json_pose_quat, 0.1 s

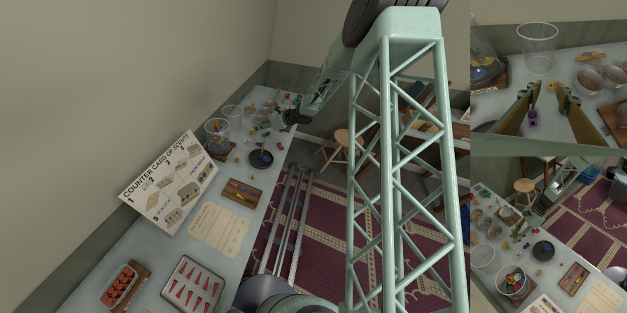R 884 465 112, 24 71 -66, 93 -37 -5, 43. Base. Camera 50 244 781, 59 28 -76, 43 -90 0
{"arm": {"position": [0.884, 0.465, 0.112], "rotation": [0.250, -0.760, -0.504, -0.326], "gripper": 0.043}, "base": [0.000, 0.000, 0.000]}

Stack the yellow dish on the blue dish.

{"arm": {"position": [0.898, 0.477, 0.109], "rotation": [0.293, -0.701, -0.554, -0.340]}}
